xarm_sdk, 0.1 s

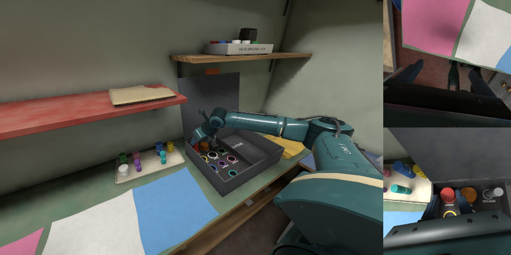R 557 -374 100, 57 7 -82, 12 -99 0, 41. L 330 269 210, 0 0 -100, 0 -100 0, 110. Base. Head -33 30. Camera 105 -49 498, 73 -47 -50, -55 -84 0
right.set_servo_cartesian([556.6, -373.7, 100.2, 179.8, -34.7, 7.0])
right.set_gripper_position(317)
left.set_servo_cartesian([330.1, 269.2, 209.8, 180.0, 0.0, 0.1])
left.set_gripper_position(850)
base.move(0.0, 0.0, 0.0)
head.move(-33.1, 30.0)

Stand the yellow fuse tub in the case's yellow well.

right.set_servo_cartesian([546.9, -373.5, 111.2, 179.7, -34.7, 2.8])
head.move(-33.0, 30.2)
